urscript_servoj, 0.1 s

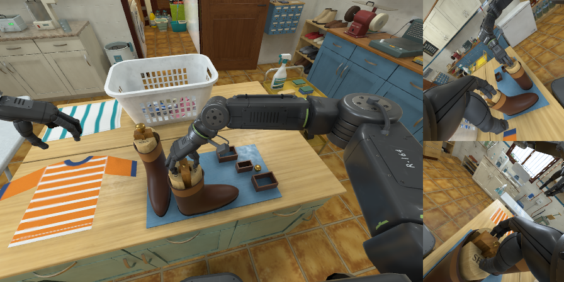R joints 86 28 -94 104 105 -51 -32, 420 44 282, -1 1 -100, -20 98 1, 47, tips 13 10 105, 20 69 105, 5 69 105, -8 34 55, -18 33 49. L joints 115 82 -101 107 122 -75 -43, 434 319 420, -1 0 -100, -37 93 0, 52, tips 13 -7 105, 20 -72 105, 6 -72 105, -8 -34 55, -18 -33 50. Torso joints 897. Base. Head -6 48. Camera 132 -6 715, 66 -7 -74, -10 -100 0
servoj([1.5093, 0.4854, -1.6489, 1.8164, 1.8292, -0.8948, -0.5628]) # right
rq_move(107) # right
set_thumb([0.013, 0.010, 0.105]) # right
set_index([0.020, 0.069, 0.105]) # right
set_middle([0.005, 0.069, 0.105]) # right
set_ring([-0.008, 0.034, 0.055]) # right
set_little([-0.018, 0.033, 0.049]) # right
servoj([2.0143, 1.4239, -1.7685, 1.8677, 2.1346, -1.3032, -0.7467]) # left
rq_move(91) # left
set_thumb([0.013, -0.007, 0.105]) # left
set_index([0.020, -0.072, 0.105]) # left
set_middle([0.006, -0.072, 0.105]) # left
set_ring([-0.008, -0.034, 0.055]) # left
set_little([-0.018, -0.033, 0.050]) # left
set_torso([0.897])
set_base([0.000, 0.000, 0.0000])
set_head([-0.0994, 0.8373])

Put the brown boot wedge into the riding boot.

servoj([1.5175, 0.4855, -1.6453, 1.8173, 1.8371, -0.8997, -0.5611]) # right
rq_move(108) # right
set_index([0.019, 0.070, 0.105]) # right
set_ring([-0.008, 0.033, 0.055]) # right
set_little([-0.017, 0.033, 0.050]) # right
servoj([2.0147, 1.4232, -1.7681, 1.8668, 2.1350, -1.3041, -0.7463]) # left
rq_move(89) # left
set_base([0.000, 0.000, 0.0002])
set_head([-0.0978, 0.8366])
